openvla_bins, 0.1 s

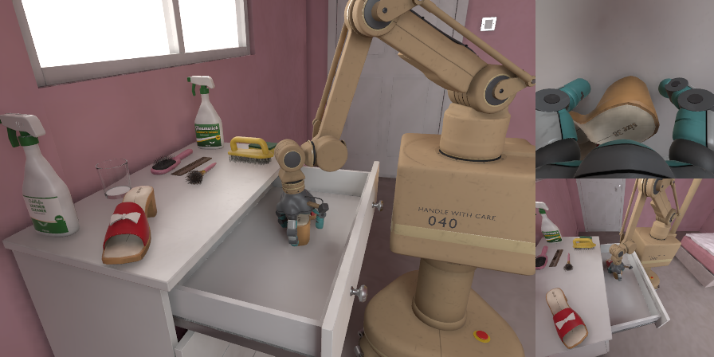R 88 139 956, 15 91 38, -97 22 -14, 96, tips 0 -59 120, 50 29 120, -51 29 119. Camera 534, -5 -92 -38

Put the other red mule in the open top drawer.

128 122 125 128 128 128 186 128 128 128 128 128 128 128 128 128
